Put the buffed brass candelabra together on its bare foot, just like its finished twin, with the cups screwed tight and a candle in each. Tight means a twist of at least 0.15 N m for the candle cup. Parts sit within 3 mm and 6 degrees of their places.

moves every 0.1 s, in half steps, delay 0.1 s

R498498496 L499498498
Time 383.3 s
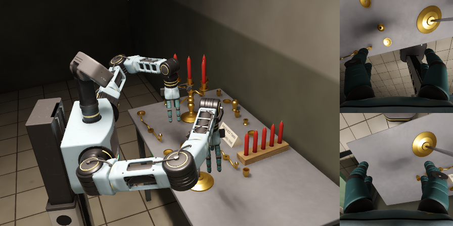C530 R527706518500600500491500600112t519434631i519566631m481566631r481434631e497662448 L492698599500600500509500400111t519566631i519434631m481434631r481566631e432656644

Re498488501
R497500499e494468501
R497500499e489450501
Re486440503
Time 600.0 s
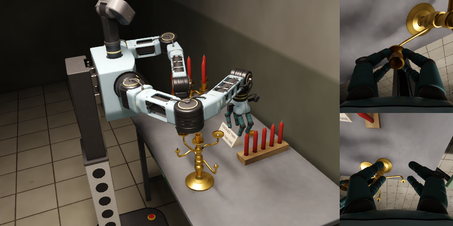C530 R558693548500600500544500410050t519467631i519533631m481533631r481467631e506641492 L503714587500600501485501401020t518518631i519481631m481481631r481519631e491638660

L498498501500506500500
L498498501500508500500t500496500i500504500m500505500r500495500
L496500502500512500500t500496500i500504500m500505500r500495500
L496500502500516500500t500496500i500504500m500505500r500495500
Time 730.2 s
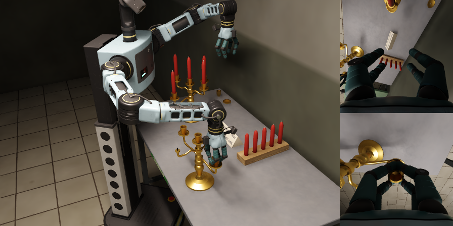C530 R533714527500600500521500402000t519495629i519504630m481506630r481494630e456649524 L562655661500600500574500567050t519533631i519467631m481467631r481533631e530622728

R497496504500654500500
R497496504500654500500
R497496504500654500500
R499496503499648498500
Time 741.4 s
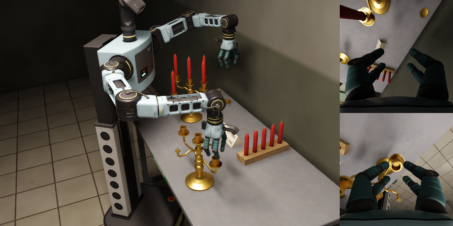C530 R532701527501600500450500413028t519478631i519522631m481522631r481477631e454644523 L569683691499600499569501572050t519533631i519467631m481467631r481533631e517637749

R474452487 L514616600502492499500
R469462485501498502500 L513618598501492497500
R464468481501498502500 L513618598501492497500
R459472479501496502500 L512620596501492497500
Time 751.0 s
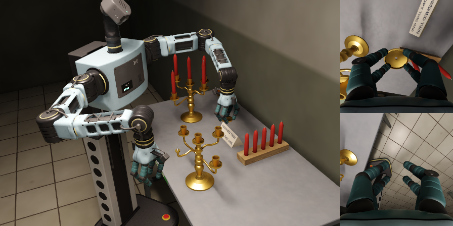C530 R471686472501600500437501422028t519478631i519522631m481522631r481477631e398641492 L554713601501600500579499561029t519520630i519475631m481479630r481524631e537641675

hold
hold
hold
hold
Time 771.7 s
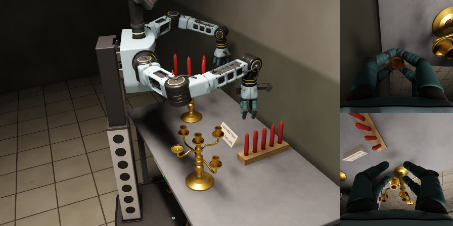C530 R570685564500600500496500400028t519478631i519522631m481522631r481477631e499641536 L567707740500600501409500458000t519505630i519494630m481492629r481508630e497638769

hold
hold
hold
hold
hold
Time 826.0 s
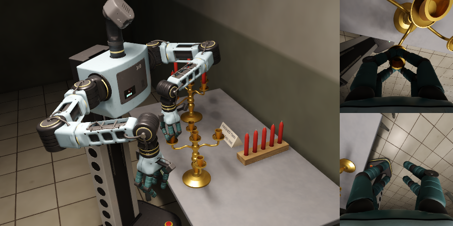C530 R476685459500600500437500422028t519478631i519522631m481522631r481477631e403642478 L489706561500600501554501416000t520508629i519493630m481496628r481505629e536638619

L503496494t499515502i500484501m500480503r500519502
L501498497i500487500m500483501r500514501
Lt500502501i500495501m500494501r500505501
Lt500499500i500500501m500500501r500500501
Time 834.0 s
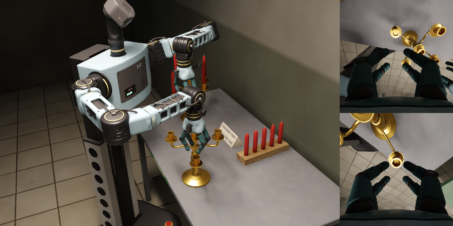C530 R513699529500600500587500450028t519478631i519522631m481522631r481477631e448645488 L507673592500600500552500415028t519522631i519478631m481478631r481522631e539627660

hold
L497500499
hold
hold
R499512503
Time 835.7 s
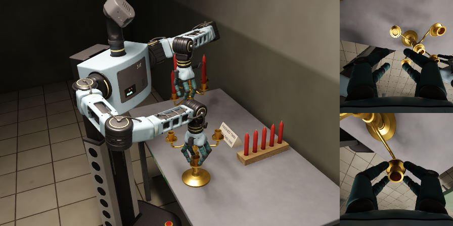C530 R514714530500600500587500450028t519478631i519522631m481522631r481477631e449652489 L507673591500600500552500415028t519522631i519478631m481478631r481522631e539627660

hold
Rt500505500i500494500m500495500r500506500
hold
Rt500505500i500494500m500495500r500506500
Rt500505500i500494500m500495500r500506500
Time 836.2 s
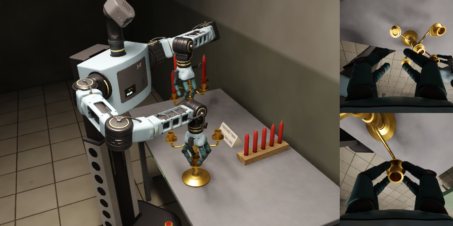C530 R514714530500600500587500450018t519483631i519517631m481518631r481483632e449652489 L507673591500600500552500415028t519522631i519478631m481478631r481522631e539627660

Rt500505500i500494500m500495500r500506500
Rt500505500i500494500m500495500r500501500
Rt500505500i500494500m500495500r500500499
Rt500505500i500494500m500495500
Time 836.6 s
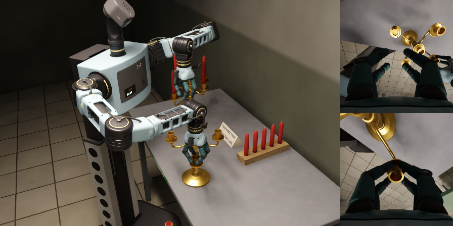C530 R514714530500600500587500450005t519489631i519510631m481513631r481485632e449652489 L507673591500600500552500415028t519522631i519478631m481478631r481522631e539627660

Rt500505500i500494500m500499500
Rt500506500m500501500
Rt500505497i500493496m500491496r500509497
Rt500508495i500487492m500484493r500516494
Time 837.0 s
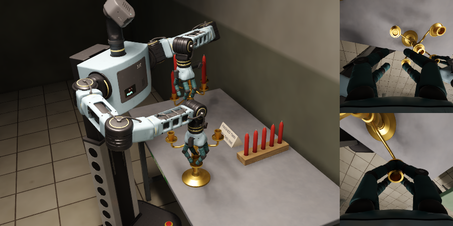C530 R514714530500600500587500450000t519493632i519506632m481512631r481485631e449652489 L507673591500600500552500415028t519522631i519478631m481478631r481522631e539627660

Rt500509494i500484490m500482491r500518492
Rt500510495i500483491m500483492r500517493
Rt499511494i500482490m500482491r500517492
Rt499509495i500484491m500485493r500514493
Rt499511495i500482490m500483492r500516492
Rt499512494i500480488m500481490r500519490
Rt499513493i500479487m500480489
hold
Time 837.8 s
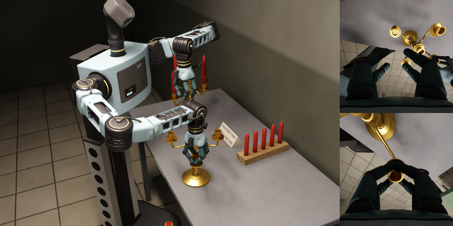C530 R514714530500600500587500450000t519494630i519505630m481506630r481490630e449652489 L507673591500600500552500415028t519522631i519478631m481478631r481522631e539627660

R497496504500502500500r500519490
R493496504500504500500
R490496503500506500500
R489496504500508500500
R489496504500508500500
R489496504
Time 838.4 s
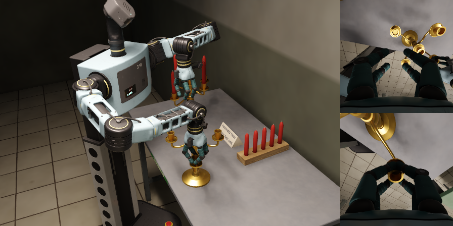C530 R513714530500600500585500448000t519494630i519505630m481507630r481491629e448652489 L508673591500600500552500415028t519522631i519478631m481478631r481522631e539627660

Re499494498
hold
hold
hold
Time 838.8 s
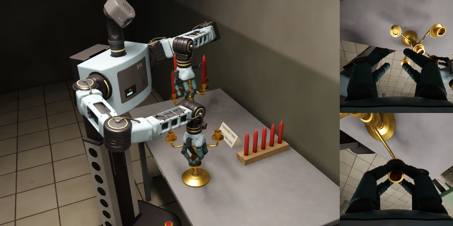C530 R512714530500600500584500446000t519494630i519505630m481507630r481491629e448652489 L507673591500600500552500415028t519522631i519478631m481478631r481522631e539627660

hold
R497496504500498500500t499510495i500482490m500484491r500516492
R502496504500496500500t499500499i500496496m500496497r500505497
R504496503500494500500t499488501i500511500m500510501r500492501
R504496503500494500500t499485501i500517501m500514501r500487501
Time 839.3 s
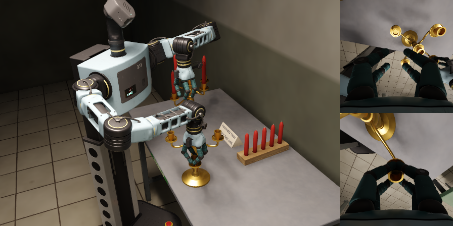C530 R513714530500600500585500447000t519493630i519506630m481508630r481490630e448652489 L507673591500600500552500415028t519522631i519478631m481478631r481522631e539627660

R504496503t500485501i500518501m500515501r500486501
Rt500493501i500511501r500489501
R500500500500498500500i500504500m500504500r500497500
Rt500501500
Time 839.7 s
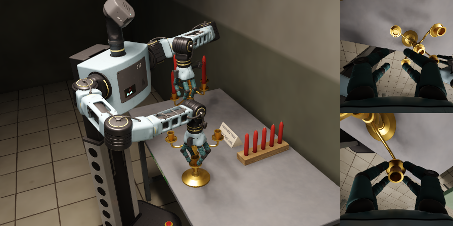C530 R513714530500600500586500449029t518477631i519523631m481523631r481476631e449652489 L507673591500600500552500415028t519522631i519478631m481478631r481522631e539627660

Rt500501500i500499500m500499500r500502500
hold
R498498501
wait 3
Rt500505500i500496500m500496500r500504500
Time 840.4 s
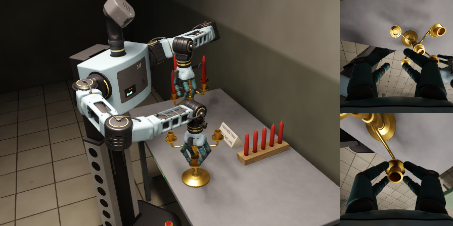C530 R513714530500600500586500449028t518478631i519522631m481522631r481478631e449652489 L507673591500600500552500415028t519522631i519478631m481478631r481522631e539627660

hold
R496500502t500505500i500496500m500496500r500504500
Rt500505500i500496500m500496500r500504500
Rt500505500i500496500m500496500r500504500
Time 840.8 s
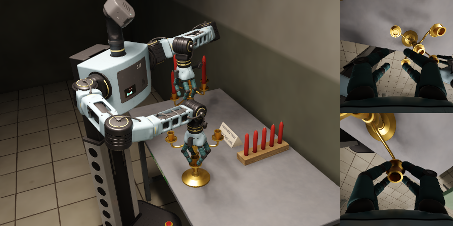C530 R513714530500600500586500449017t518484631i519517631m481518631r481482631e449652489 L507673591500600500552500415028t519522631i519478631m481478631r481522631e539627660

Rt500505500i500496500m500496500r500504500
Rt500505500i500496500m500496500r500499500
Rt500505500i500496500m500496500r500498500
Rt500505500i500496500m500496500
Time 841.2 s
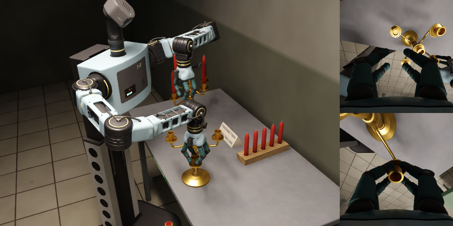C530 R513714530500600500586500449006t518491631i519513631m481514631r481483631e449652489 L507673591500600500552500415028t519522631i519478631m481478631r481522631e539627660

R498498501t500505500i500496500m500501500
Ri500496500
Ri500496500
Ri500496500
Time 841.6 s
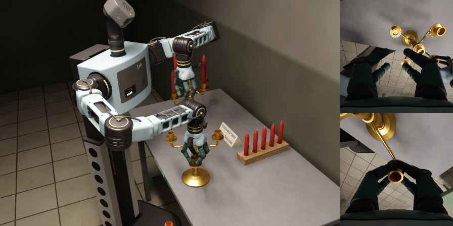C530 R513714530500600500586500449000t518494632i519508631m481515631r481482631e449652489 L507673591500600500552500415028t519522631i519478631m481478631r481522631e539627660

Ri500495500
Rt500507497i500492496m500491497r500509497
Rt500511495i500487493m500485494r500515495
Rt500509496i500490495m500489496r500511497
Rt500509496i500489495m500490496r500510497
Rt500510495i500486493m500489495r500510496
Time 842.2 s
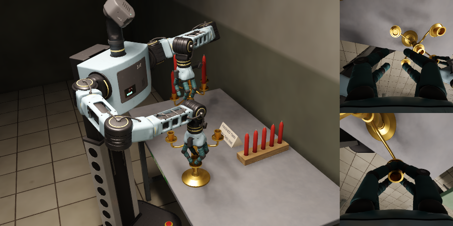C530 R513714530500600500586500449000t519496631i519507631m481510630r481487630e449652489 L507673591500600500552500415028t519522631i519478631m481478631r481522631e539627660

Rt500512494i500484492m500487494r500513495
Rt500513493i500482490m500485493r500514493
Rt499514492i500480488m500483491r500516492
R497498504500502500500t499516491i500478487m500481490r500517491
R495498503500504500500
R490498503500506500500i500477487
R489496504500508500500i500479488
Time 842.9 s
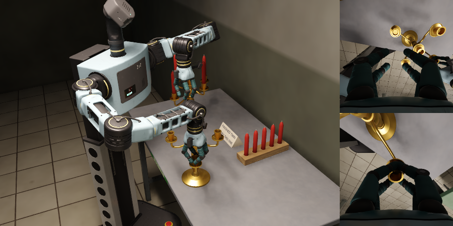C530 R513714530500600500586500448000t519498630i519506630m481507629r481490629e449652489 L507673591500600500552500415028t519522631i519478631m481478631r481522631e539627660

R487496505500510500500r500516492
R487496505500510500500
R485498506500510500500
R484498504500510500500
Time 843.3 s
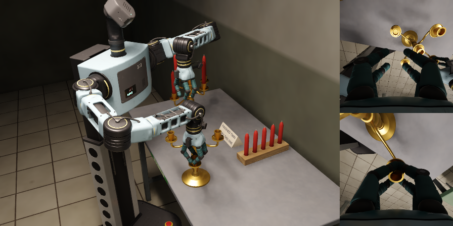C530 R512714530500600500583500444000t519499630i519506630m481508629r481492628e447652488 L508673591500600500552500415028t519522631i519478631m481478631r481522631e539627660

R485498506i500478487
hold
hold
hold
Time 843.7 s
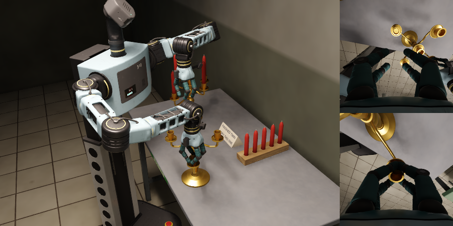C530 R510714530500600500581500441000t520499630i519506630m481508629r481492628e447652488 L507673591500600500552500415028t519522631i519478631m481478631r481522631e539627660

hold
R498496505t499510494i500481489m500485492r500512494
R500496504500498500500t499498498i500494495m500496497r500502498
R502496504500496500500t499484501i500510500m500509501r500491502
R505498504500494500500t499480502i500516501m500513502r500487503
Rt499480502i500517501m500514502r500486502
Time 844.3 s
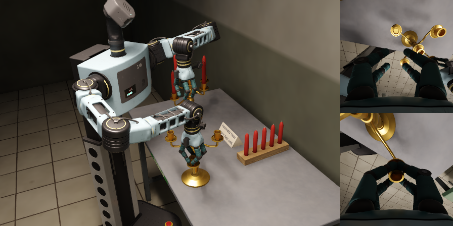C530 R511714530500600500582500443011t519486630i519513630m481515630r481485630e447652488 L507673591500600500552500415028t519522631i519478631m481478631r481522631e539627660

Rt500490501i500511501m500512502r500491502
R500500500t500498500i500504500m500504500r500497500
hold
Ri500499500m500498500
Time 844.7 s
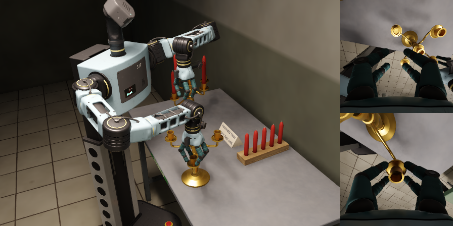C530 R511714531500600500583500444030t519477631i519523631m481524631r481478631e448652488 L507673591500600500552500415028t519522631i519478631m481478631r481522631e539627660

hold
hold
R498482501 L493502495500496500500
R497462499 L489504488500492500500
R494436494 L480510477500486500500
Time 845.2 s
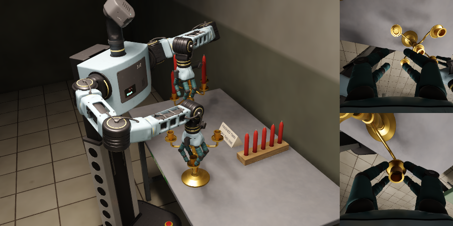C530 R511713531500600500583500444029t519478631i519522631m481522631r481478631e447651488 L507673591500600500553500415028t519522631i519478631m481478631r481522631e539627659

R489420481 L472514465500480500500
R476420456e468462479 L463518454500472500500
R463430429e444464469 L456522444500464500500
R449450403 L449526437498460501500
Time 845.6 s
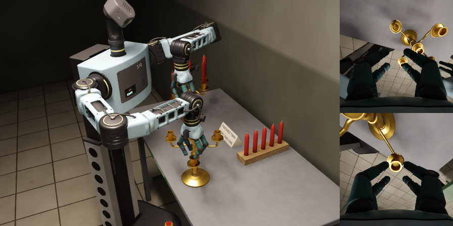C530 R509702527500600500583500444028t519478631i519522631m481522631r481478631e443646485 L503675586500600501562500421028t519522631i519478631m481478631r481522631e540626650

R439464385 L447528433498458501500e493486413
R433474375 L446528431497458499500
R431480371 L448530435497458499500
R431484371 L451536440497460499500
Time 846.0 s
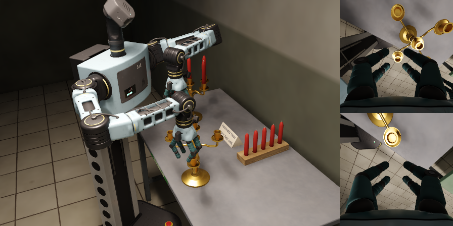C530 R501696510500600500583500444028t519478631i519522631m481522631r481478631e428644480 L496679575500600501577500437028t519522631i519478631m481478631r481522631e539624636

R434484372 L458540448498460501500
R435484374 L468546458498464501500
R439486381 L477548471498468501500
R448488401 L487542484498476501500
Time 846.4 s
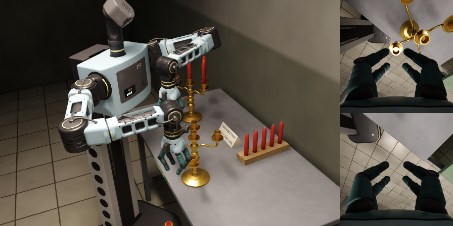C530 R491694490500600501583500444028t519478631i519522631m481522631r481478631e414644478 L490686567500600501589500454028t519522631i519478631m481478631r481522631e537625626

R459490425 L493534495497482499500
R473492455
L499512503
L499504503
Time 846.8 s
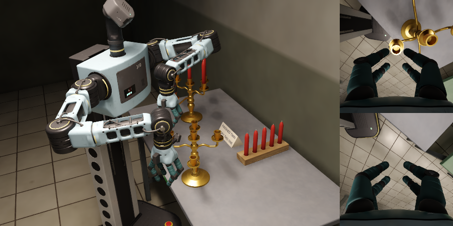C530 R485693478500600501583500444028t519478631i519522631m481522631r481478631e408643478 L488691565500600500593500462028t519522631i519478631m481478631r481522631e536627624

hold
hold
hold
R499498503
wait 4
R500498504 L500498504
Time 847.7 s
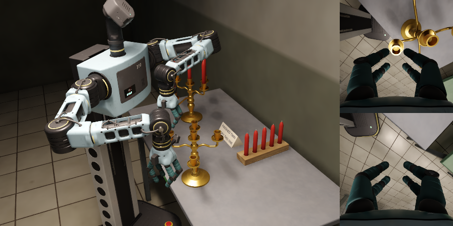C530 R485692477500600500583500444028t519478631i519522631m481522631r481478631e408643478 L488691565500600500593500463028t519522631i519478631m481478631r481522631e536627624

R501498506
hold
L500500504
hold
R499498503
hold
